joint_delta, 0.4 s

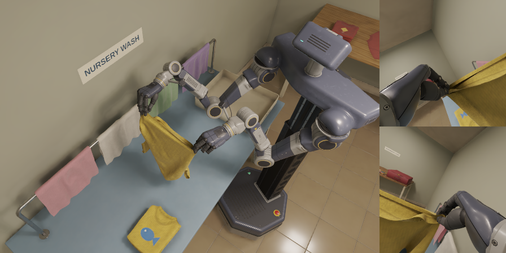R joints 7 58 20 79 35 -81 -30, 678 -246 1303, 49 37 -79, 78 22 59, 0, tips 15 37 125, 23 48 125, 6 49 126, -10 43 56, -22 42 51. L joints -40 43 5 108 -40 -80 27, 561 22 1303, 62 -6 -78, -77 -21 -60, 0, tips 16 -40 125, 24 -48 125, 8 -51 126, -10 -43 56, -22 -42 51. Torso joints 738. Base. Camera 869 534 2218, -29 -54 -79, -90 44 3

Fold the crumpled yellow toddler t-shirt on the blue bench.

R522531505423533511447500t502520492i497491496m500490494r500500500l500500500 L469507478473428484554500t501479491i496510496m497511494r500500500l500500500 B500500500
